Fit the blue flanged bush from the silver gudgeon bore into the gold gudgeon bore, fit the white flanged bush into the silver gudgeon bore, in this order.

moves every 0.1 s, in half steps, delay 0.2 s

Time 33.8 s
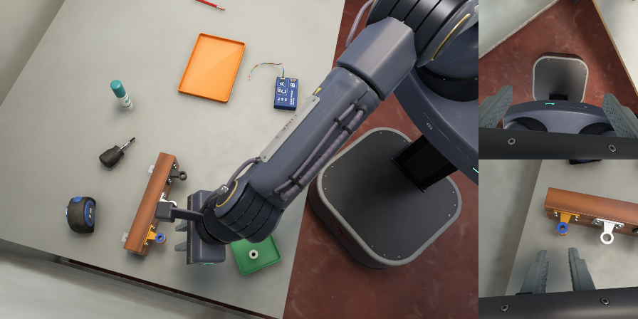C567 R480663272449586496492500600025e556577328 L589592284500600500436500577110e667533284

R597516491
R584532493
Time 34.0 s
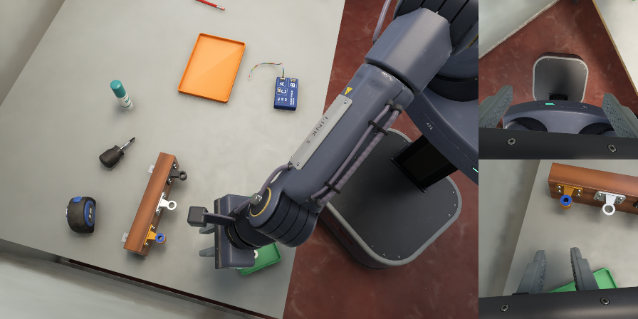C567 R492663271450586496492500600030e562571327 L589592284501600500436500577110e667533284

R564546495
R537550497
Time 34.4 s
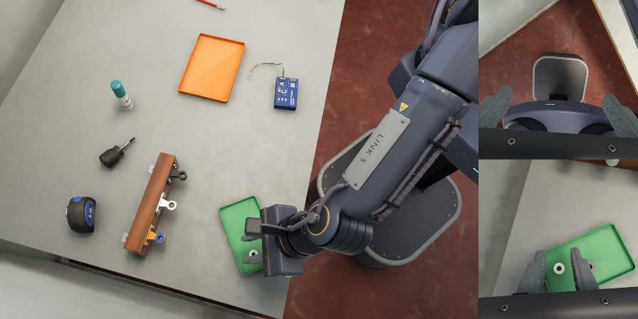C567 R510670269449586496492500600030e573568321 L589592284500600500436500577110e667533284

R504514501
R501508503
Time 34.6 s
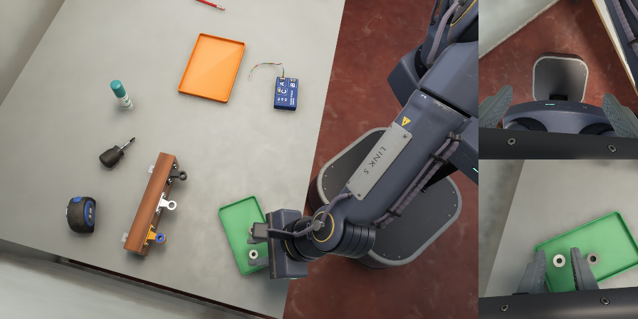C567 R512675269450586496492500600030e574571319 L589592284500600500436500577110e667533284

R499504502
hold
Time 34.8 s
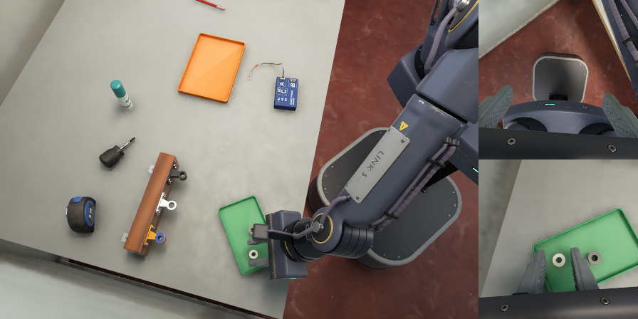C567 R512677269450586496492500600030e574572318 L589592284500600500436500577110e667533284

R502498501
hold
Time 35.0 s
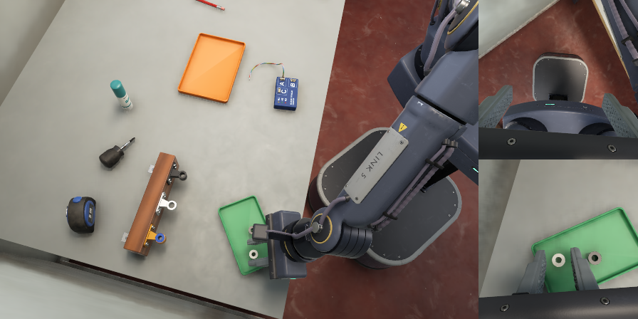C567 R512677269450586496492500600030e574572318 L589592284500600500436500577110e667533284

R502500501
R501510503
R501520503
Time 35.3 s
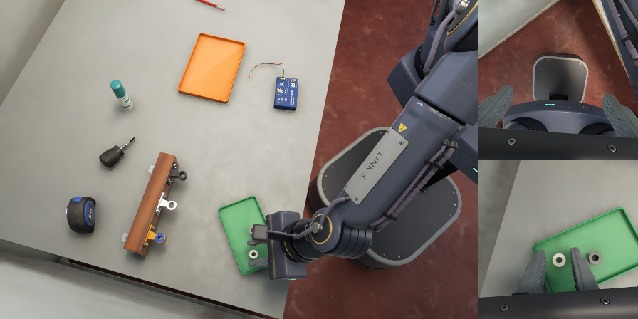C567 R512677269450586496492500600030e574572318 L589592284500600500436500577110e667533284

R499518502
R500512500
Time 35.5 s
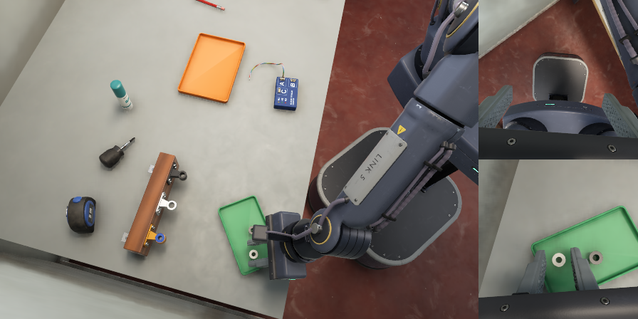C567 R512679269450586496492500600030e574573317 L589592284500600500436500577110e667533284

hold
R501500503
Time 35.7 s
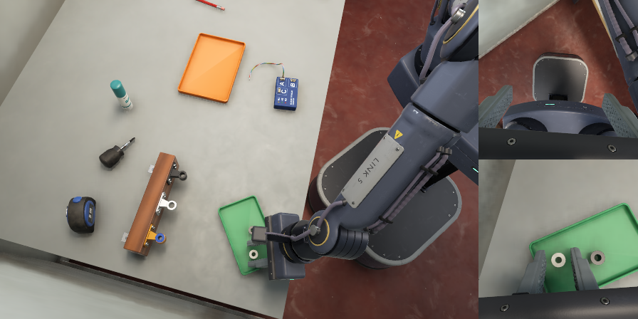C567 R512681269450586496492500600030e574574316 L589592284500600500436500577110e667533284

R501498503500500500497
hold
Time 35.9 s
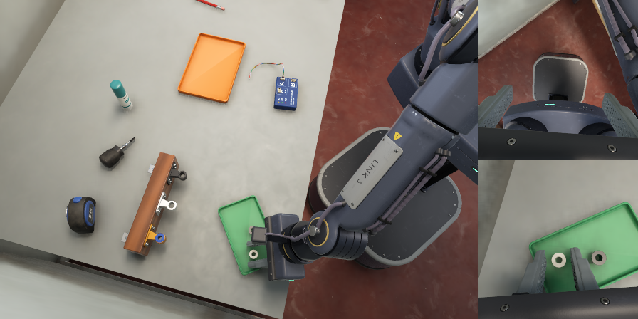C567 R512682269450586496492500600030e574575316 L589592284500600500436500577110e667533284

hold
R499498502500500500497
hold
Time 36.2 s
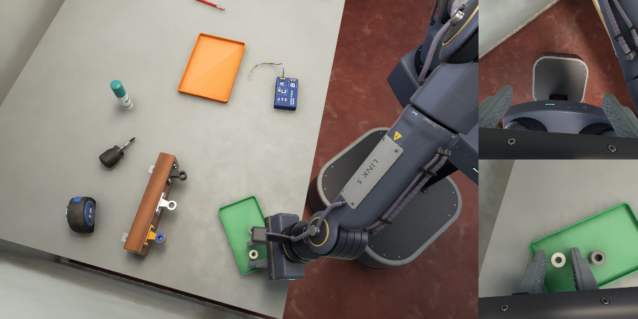C567 R512681269450586496492500600027e574575316 L589592284500600500436500577110e667533284

R502500501500500500497
hold
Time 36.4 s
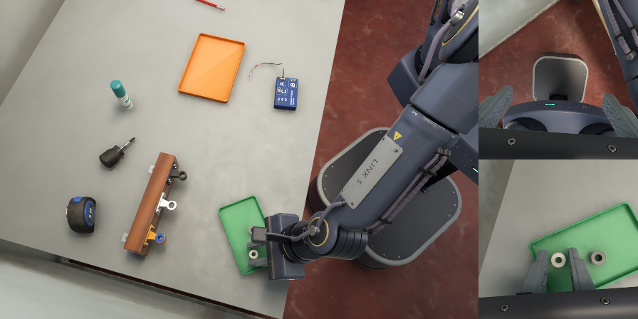C567 R512681269450586496492500600024e574575316 L589592284500600500436500577110e667533284

R502498501500500500497
hold
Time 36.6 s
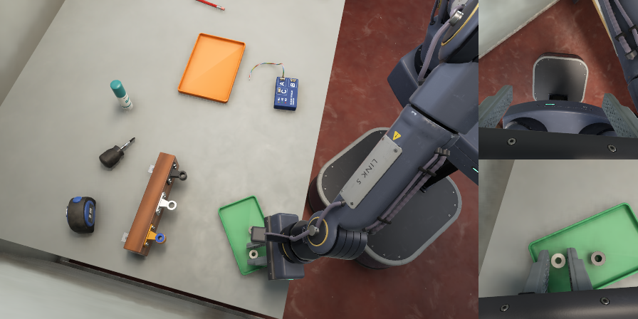C567 R512682269450586496492500600021e574575316 L589592284500600500436500577110e667533284

R501498503500500500497
hold
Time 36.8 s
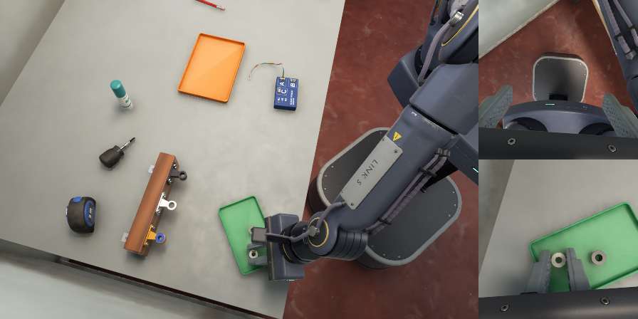C567 R512682269450586496492500600018e574575316 L589592284500600500436500577110e667533284

hold
hold
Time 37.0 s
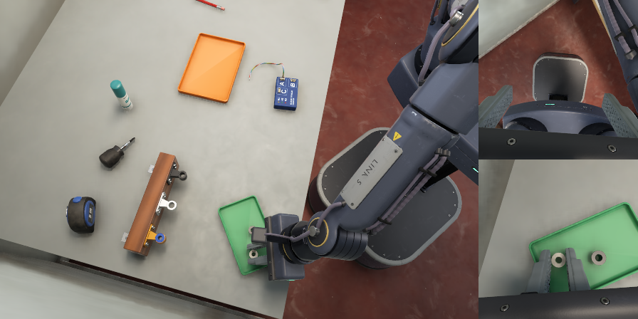C567 R512682269450587496492500600018e574575316 L589592284500600500436500577110e667533284

hold
hold
R499500502
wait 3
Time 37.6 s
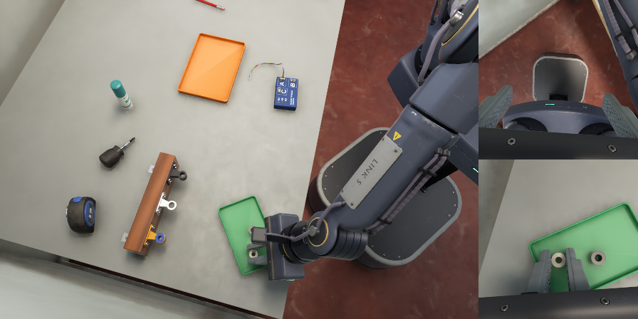C567 R512682269450587496492500600017e574575316 L589592284500600500436500577110e667533284

R499500502498500499503
hold
hold
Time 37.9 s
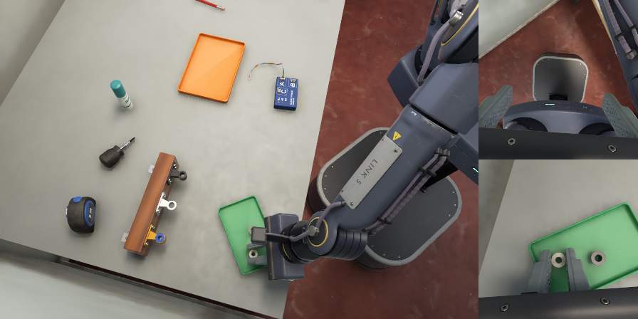C567 R512682269450587496492500600017e574575316 L589592284500600500436500577110e667533284

hold
hold
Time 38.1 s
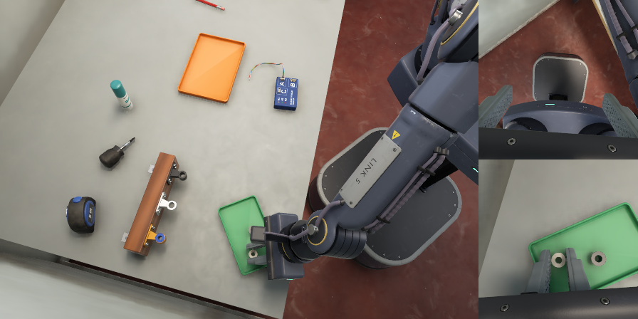C567 R511682269450587496492500600020e573575316 L589592284500600500436500577110e667533284

hold
R500498500500500500497
hold
R501500503
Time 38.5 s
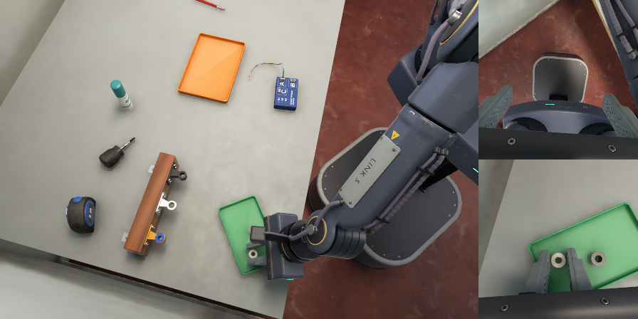C567 R511682269450587496492500600020e573575316 L589592284500600500436500577110e667533284

hold
hold
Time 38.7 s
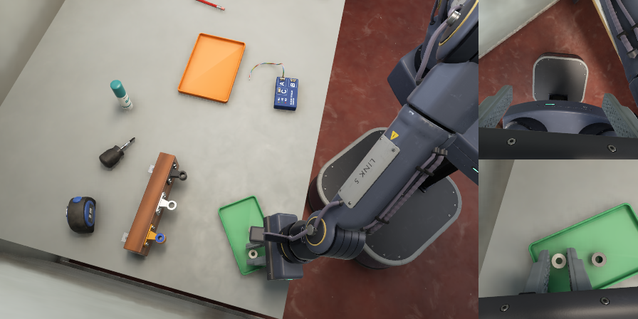C567 R511682269450587496492500600020e573575316 L589592284500600500436500577110e667533284

R502498501499500502497
hold
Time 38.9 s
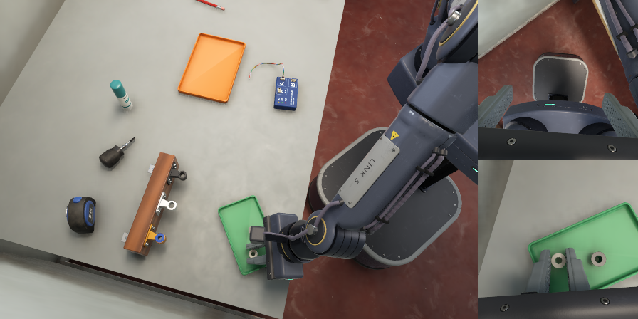C567 R511682269450587496492500600018e573575316 L589592284500600500436500577110e667533284

hold
R499498502
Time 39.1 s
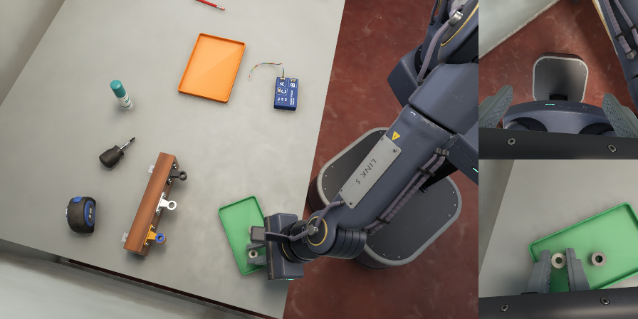C567 R512682269450586496492500600017e574575316 L589592284500600500436500577110e667533284

hold
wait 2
R501476503
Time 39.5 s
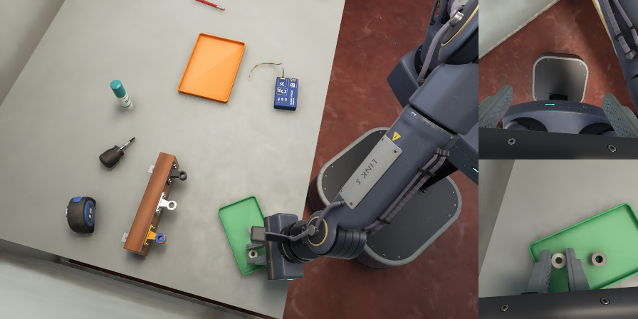C567 R511682269450586496492500600017e574575316 L589592284500600500436500577110e667533284

R499450504
R489424509
